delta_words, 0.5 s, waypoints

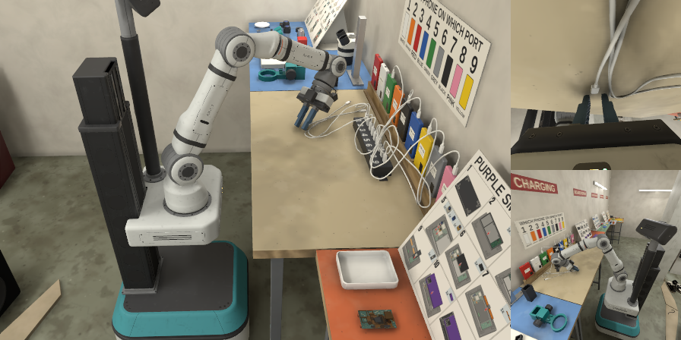R 145 755 1296, -48 73 -49, 71 0 -70, 20. Base. Camera 772, -1 59 81, 100 1 0

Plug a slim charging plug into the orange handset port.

R right 9 away 8 cw 4 B500500500
